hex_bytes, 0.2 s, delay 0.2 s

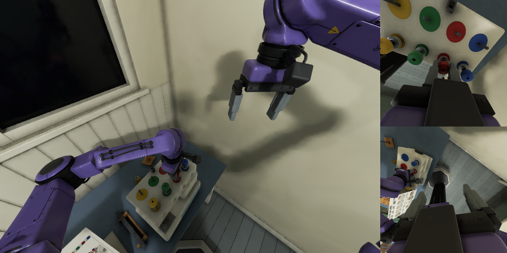R 159 198 261, 0 100 0, 100 0 3, 94. L -61 511 257, 0 100 0, 37 0 93, 27. Base. Camera 1519, 0 68 73, 100 0 0

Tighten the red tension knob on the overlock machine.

8008008008008008000008038038037FE7FF7F78CC800800800
